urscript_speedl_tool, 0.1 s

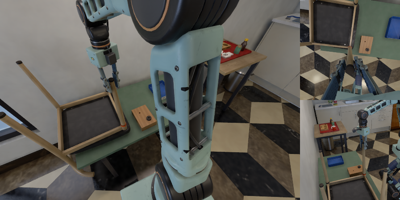R -171 371 447, 1 100 -1, 63 0 78, 34. Base. Camera 795, 0 72 69, 100 0 0

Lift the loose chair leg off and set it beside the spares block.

speedl(in_tool([0.005, 0.000, -0.001, 0.03, 0.01, 2.17]), a=5)
rq_move(192)
set_base([0.000, 0.000, 0.00])
